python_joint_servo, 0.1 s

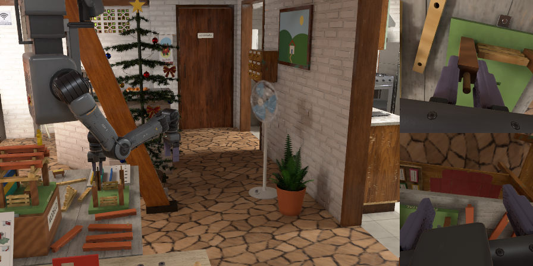R joints 27 -12 -24 77 2 -107 25, 534 -5 1080, 0 0 -100, 0 -100 0, 94. L joints 60 71 -117 114 -40 -28 14, 243 365 927, 0 0 -100, 95 -30 0, 23. Torso joints 648. Base. Camera -221 -1785 1692, 44 86 -25, 89 -46 -1
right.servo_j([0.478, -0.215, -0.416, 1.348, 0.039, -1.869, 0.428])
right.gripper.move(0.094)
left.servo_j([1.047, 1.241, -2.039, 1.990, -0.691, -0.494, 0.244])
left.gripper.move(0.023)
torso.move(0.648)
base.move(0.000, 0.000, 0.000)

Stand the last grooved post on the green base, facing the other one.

right.servo_j([0.477, -0.215, -0.415, 1.349, 0.038, -1.869, 0.428])
left.servo_j([1.038, 1.233, -2.041, 1.979, -0.678, -0.494, 0.240])
left.gripper.move(0.000)
